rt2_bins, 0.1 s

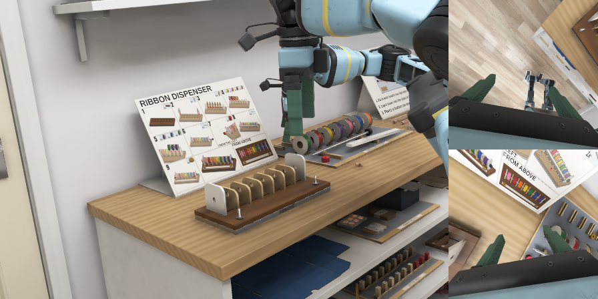R 570 -399 119, 25 -21 -94, 23 -94 27, 80. L 393 284 319, 0 0 -100, 0 -100 0, 110. Base. Camera 240 1131 523, 32 -91 -28, -95 -30 -8

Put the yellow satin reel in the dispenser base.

0 122 111 127 128 132 142 70 128 128 128 128 128 128 0 128 128 128
